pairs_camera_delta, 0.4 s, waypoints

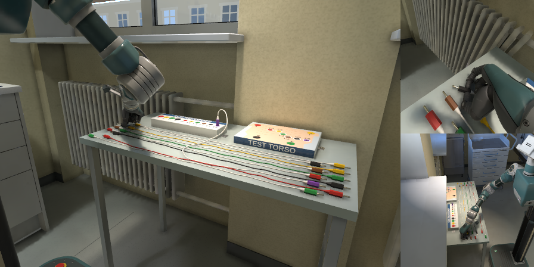R -335 -29 1133, -31 89 34, 9 -33 94, 0, tips 17 36 105, 22 57 107, 7 43 64, -10 41 57, -21 40 52. Base. Camera 338, 1 -95 -32

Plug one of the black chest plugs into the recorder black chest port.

position x=+7 y=-9 z=-4 rotation rx=-0.3 ry=+1.0 rz=-0.7 thumb thumb_x=+3 thumb_y=+14 thumb_z=-8 index index_x=+0 index_y=-13 index_z=-8 middle middle_x=+0 middle_y=+2 middle_z=-2 ring ring_x=-1 ring_y=+0 ring_z=-1 little little_x=+0 little_y=+1 little_z=-1 | base forward=+0 left=+0 turn_left=+0.0
